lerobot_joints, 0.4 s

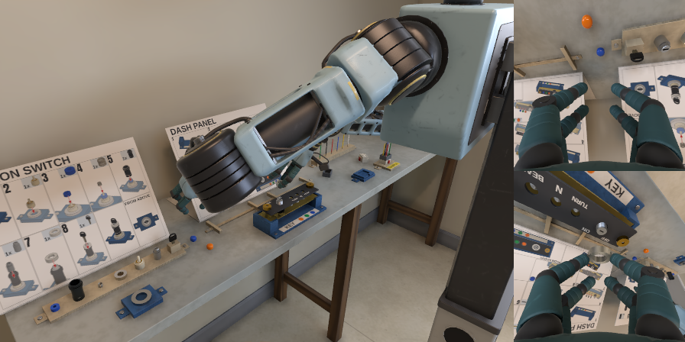R joints 21 25 -59 110 12 -69 -55, 441 3 971, 50 29 -82, -50 87 0, 27, tips 18 -21 131, 19 22 131, -19 15 129, -19 -14 130. L joints 39 55 -67 98 40 -46 -53, 542 243 950, 52 -15 -84, 26 96 0, 31, tips 18 24 131, 19 -24 131, -19 -24 131, -19 24 131. Torso joints 877. Base. Camera -149 756 1454, 60 -67 -44, -74 -67 1
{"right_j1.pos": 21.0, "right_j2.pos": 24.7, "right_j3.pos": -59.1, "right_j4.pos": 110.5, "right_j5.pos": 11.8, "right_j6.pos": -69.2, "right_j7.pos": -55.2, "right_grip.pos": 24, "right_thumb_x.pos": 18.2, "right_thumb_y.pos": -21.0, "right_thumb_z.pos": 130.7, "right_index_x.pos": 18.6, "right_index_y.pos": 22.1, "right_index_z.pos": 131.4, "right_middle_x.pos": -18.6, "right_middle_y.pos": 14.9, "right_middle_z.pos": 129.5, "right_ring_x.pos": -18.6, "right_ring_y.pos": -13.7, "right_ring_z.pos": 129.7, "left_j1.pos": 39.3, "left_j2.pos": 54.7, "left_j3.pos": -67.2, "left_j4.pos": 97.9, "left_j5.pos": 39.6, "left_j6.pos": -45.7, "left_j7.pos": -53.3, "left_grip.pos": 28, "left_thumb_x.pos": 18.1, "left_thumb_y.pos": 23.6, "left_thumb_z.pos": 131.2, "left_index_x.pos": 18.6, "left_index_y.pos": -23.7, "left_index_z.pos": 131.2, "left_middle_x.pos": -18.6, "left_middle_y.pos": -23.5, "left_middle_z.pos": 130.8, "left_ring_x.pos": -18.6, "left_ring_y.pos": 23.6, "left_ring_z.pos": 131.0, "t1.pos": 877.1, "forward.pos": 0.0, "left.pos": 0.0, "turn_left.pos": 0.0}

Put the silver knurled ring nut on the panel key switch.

{"right_j1.pos": 20.7, "right_j2.pos": 25.3, "right_j3.pos": -58.9, "right_j4.pos": 111.1, "right_j5.pos": 11.9, "right_j6.pos": -68.9, "right_j7.pos": -55.2, "right_grip.pos": 11, "right_thumb_x.pos": 18.2, "right_thumb_y.pos": -17.0, "right_thumb_z.pos": 129.8, "right_index_x.pos": 18.6, "right_index_y.pos": 14.4, "right_index_z.pos": 129.6, "right_middle_x.pos": -18.6, "right_middle_y.pos": 14.6, "right_middle_z.pos": 129.4, "right_ring_x.pos": -18.6, "right_ring_y.pos": -13.5, "right_ring_z.pos": 129.6, "left_j1.pos": 39.2, "left_j2.pos": 54.6, "left_j3.pos": -67.2, "left_j4.pos": 98.4, "left_j5.pos": 39.0, "left_j6.pos": -46.2, "left_j7.pos": -52.7, "left_grip.pos": 28, "left_thumb_x.pos": 18.1, "left_thumb_y.pos": 23.4, "left_thumb_z.pos": 131.2, "left_index_x.pos": 18.6, "left_index_y.pos": -24.2, "left_index_z.pos": 131.2, "left_middle_x.pos": -18.6, "left_middle_y.pos": -23.3, "left_middle_z.pos": 130.8, "left_ring_x.pos": -18.6, "left_ring_y.pos": 23.7, "left_ring_z.pos": 130.9, "t1.pos": 877.1, "forward.pos": 4.9, "left.pos": 34.4, "turn_left.pos": -4.1}
